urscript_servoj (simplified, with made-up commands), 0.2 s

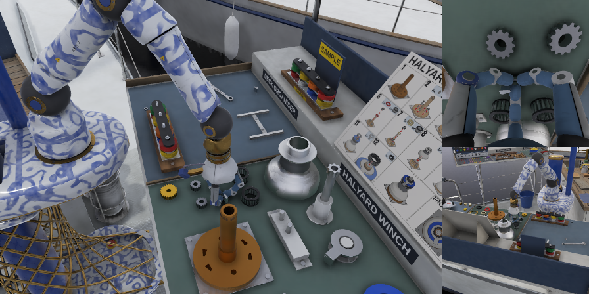R joints 28 37 -12 110 14 31 -99, 419 -278 861, 4 -3 -100, 64 77 0, 8, tips 0 -12 131, 10 6 131, -10 6 132. Torso joints 551. Base. Camera 178 -838 1577, 29 69 -66, 92 -38 1
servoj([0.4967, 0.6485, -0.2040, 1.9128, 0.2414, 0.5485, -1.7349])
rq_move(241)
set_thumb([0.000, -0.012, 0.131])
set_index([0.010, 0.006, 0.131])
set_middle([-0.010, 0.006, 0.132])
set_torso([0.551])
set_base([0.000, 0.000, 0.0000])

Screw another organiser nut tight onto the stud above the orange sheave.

servoj([0.4986, 0.5958, -0.2009, 1.9182, 0.2118, 0.5925, -1.7625])
rq_move(255)
set_thumb([0.000, -0.001, 0.123])
set_index([-0.005, -0.003, 0.118])
set_middle([0.005, -0.003, 0.119])
